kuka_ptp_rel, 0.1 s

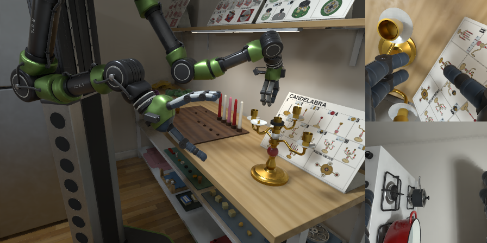R joints 10 -36 141 0 -63 0, 436 -285 343, 97 -18 -14, 14 -2 99, 126, tips 0 -75 146, 12 74 147, -12 74 147. L joints -5 24 91 -35 -96 -122, 623 235 274, -1 -3 -100, 46 89 -3, 41, tips 0 30 146, 12 -29 146, -12 -29 147. Torso joints 816. Base. Camera 504 -754 535, -23 90 -36, 97 25 0

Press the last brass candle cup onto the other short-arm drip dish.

L: PTP_REL {A1 1.68, A2 -2.66, A3 2.77, A4 -0.10, A5 0.13, A6 -0.27}
L: GRIP(41.8)
